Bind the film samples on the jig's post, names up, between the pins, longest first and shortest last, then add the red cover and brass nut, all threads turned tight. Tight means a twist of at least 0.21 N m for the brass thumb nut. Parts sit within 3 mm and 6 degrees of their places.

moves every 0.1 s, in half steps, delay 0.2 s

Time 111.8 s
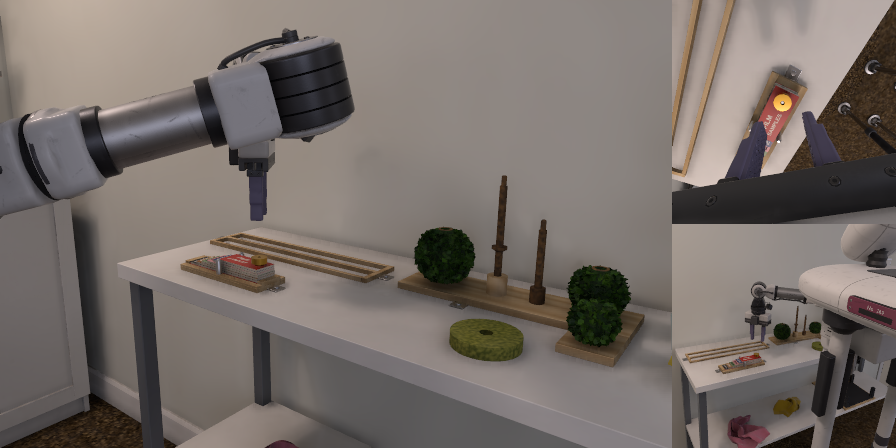C513 R471556479500600500522500402040e493505393

R500552500500380500500
R500550500500382500500
R498546499502382501500
R498540499502382501500
R500532500502390501500
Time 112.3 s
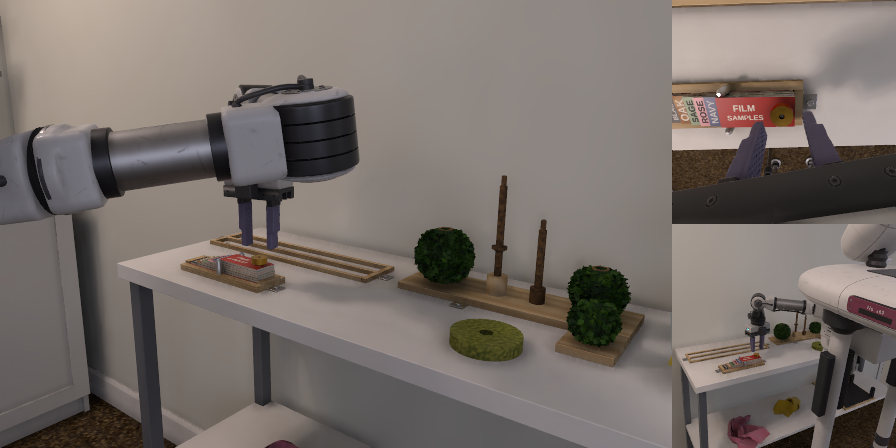C513 R471569479500600500597500474040e495516394

R500522500500430500500
R500514500500474500460e501518503
Re501510498
R500502500
hold
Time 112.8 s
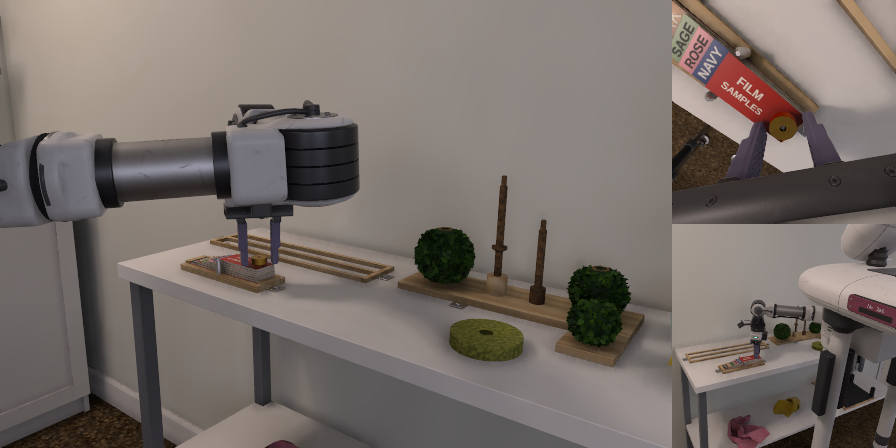C513 R471574479500600500596500527040e496521394

hold
hold
hold
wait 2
R500500500500522500500
R500500500500544500500
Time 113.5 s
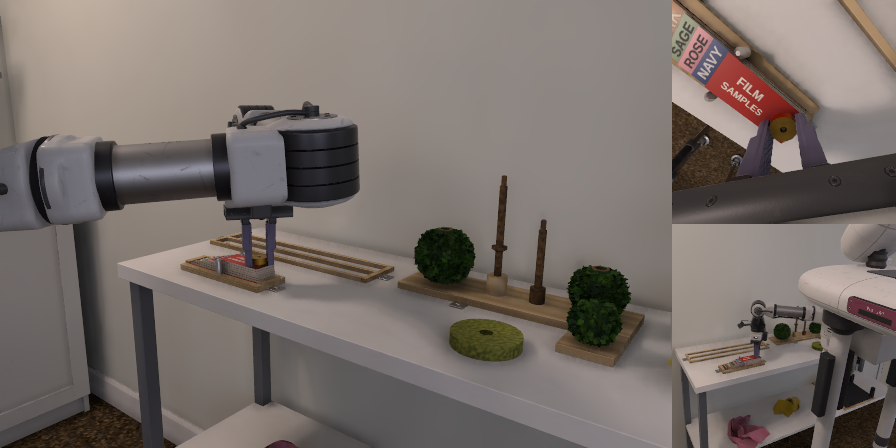C513 R471575479500600500596500526025e496521393

R504500502500554500500
R504500502500552500500
R504500502499534497500
R503500499499516497500
hold
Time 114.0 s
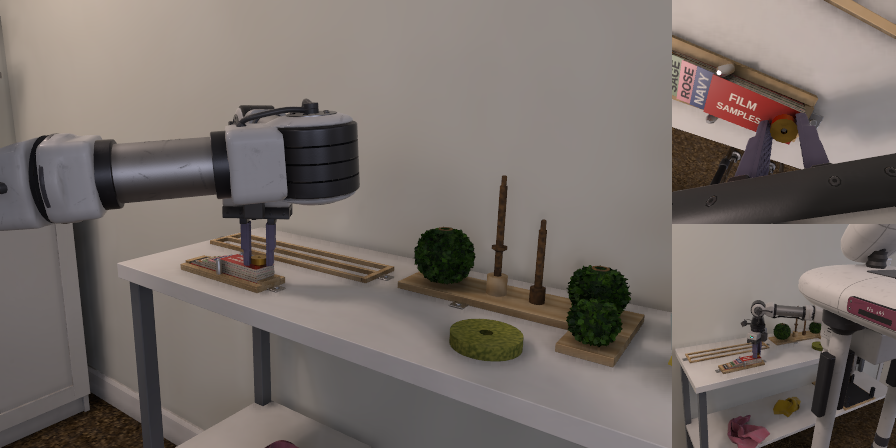C513 R471575479500600500600500490027e495520394

R502498501500502500500
hold
R502498501500506500500
R501500498500530500500
R501500498501554498500
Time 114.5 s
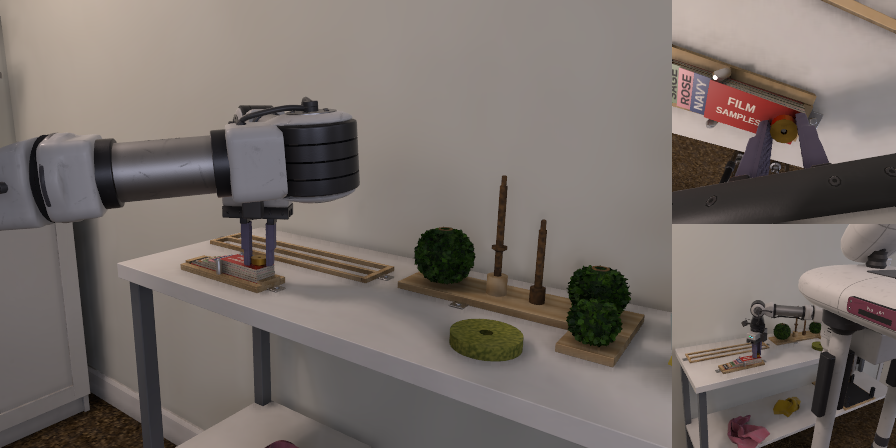C513 R471575479500600500599500487027e495519394

R500500500501566498500e500500500
R502498501500564500500
R502500501500542500500
hold
hold
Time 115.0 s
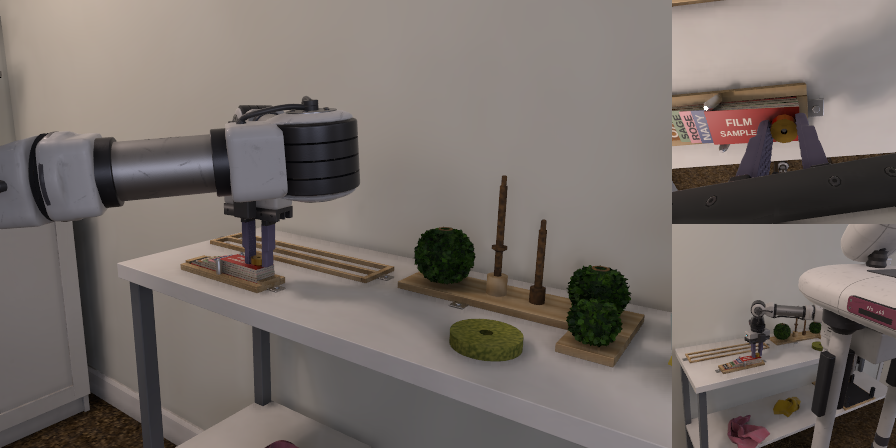C513 R471575479500600500582500443026e495519393

hold
R501500498500502500519
hold
hold
hold
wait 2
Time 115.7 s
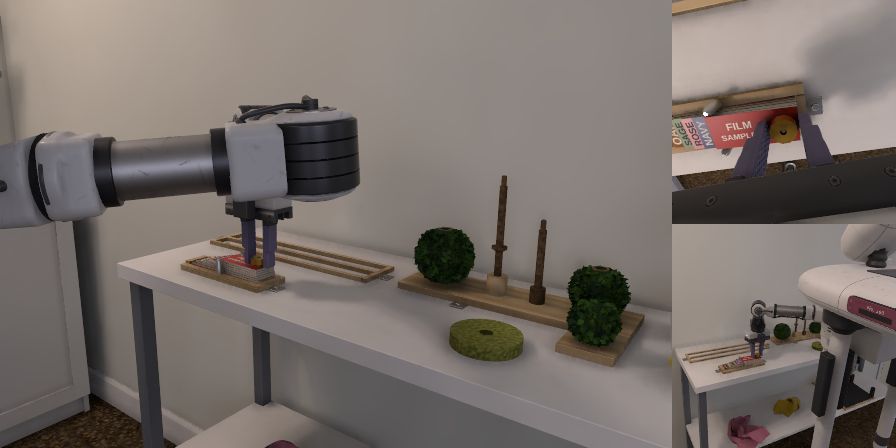C513 R471575479500600500581500442045e496519393

R499492502500500500515
R499480502
R500460500
R500436500
R500418500
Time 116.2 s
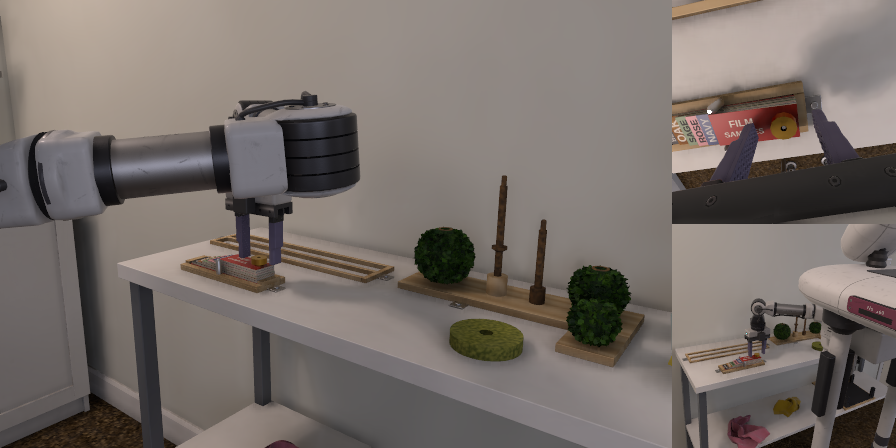C513 R471570479500600500581500441060e495517393

R500412500
R500426500
R500448500
R500472500
hold
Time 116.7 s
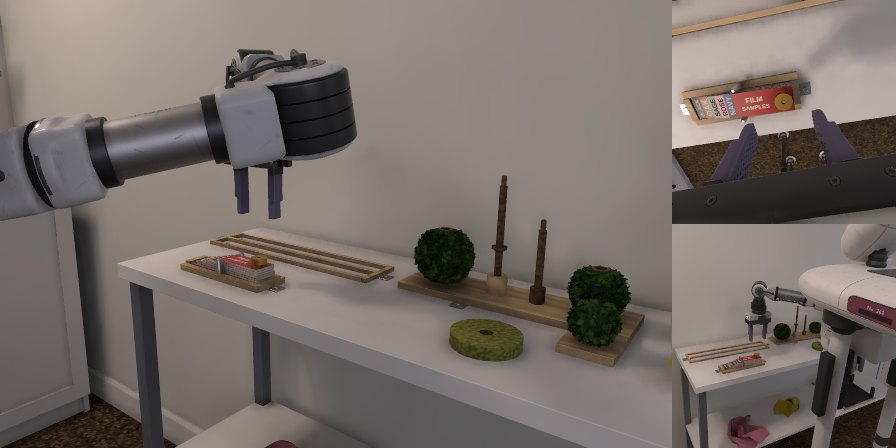C513 R471551479500600500581500442060e494507394

R500498500
hold
hold
hold
hold
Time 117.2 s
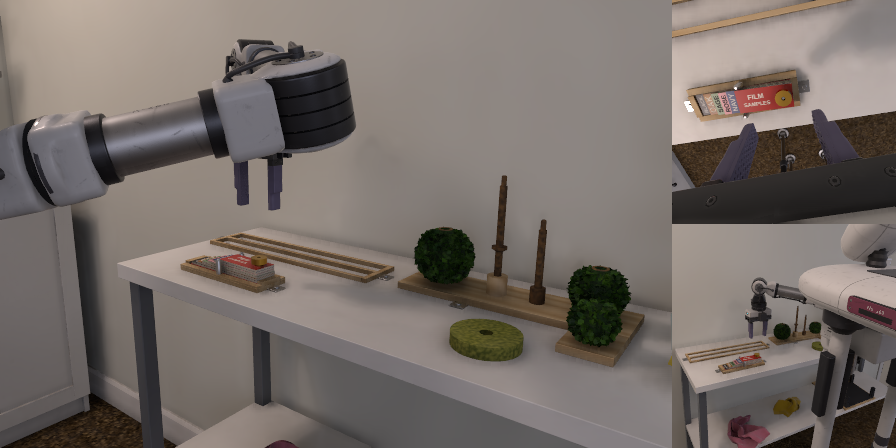C513 R471550479500600500581500442060e494506394

hold
hold
hold
hold
hold
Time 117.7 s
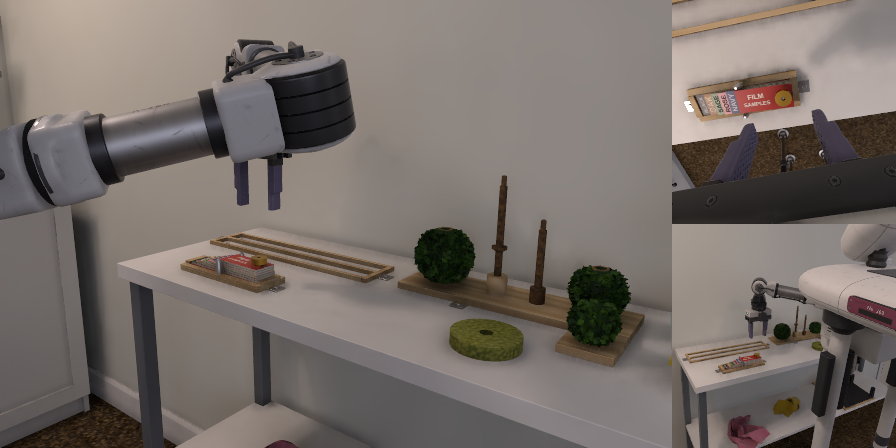C513 R471550479500600500581500442060e494506394

done
